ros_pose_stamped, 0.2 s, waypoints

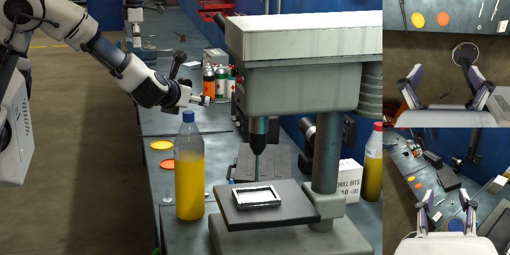R 601 -150 486, 57 73 -38, 78 -63 -3, 57. L 484 428 507, 0 0 -100, 0 -100 0, 96. Camera 415 -1383 909, 13 92 -37, 99 -15 -2
right_pose: {position: {x: 0.6014, y: -0.1498, z: 0.4859}, orientation: {x: -0.754, y: -0.351, z: -0.494, w: 0.253}}
right_gripper: {position: 0.0573}
left_pose: {position: {x: 0.4836, y: 0.4283, z: 0.5070}, orientation: {x: -1.000, y: 0.001, z: 0.002, w: 0.001}}
left_gripper: {position: 0.0960}

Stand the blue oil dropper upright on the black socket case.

right_pose: {position: {x: 0.6164, y: -0.1369, z: 0.4973}, orientation: {x: -0.817, y: -0.273, z: -0.476, w: 0.177}}
right_gripper: {position: 0.0578}
left_pose: {position: {x: 0.4824, y: 0.4288, z: 0.5065}, orientation: {x: -1.000, y: 0.001, z: 0.001, w: 0.000}}
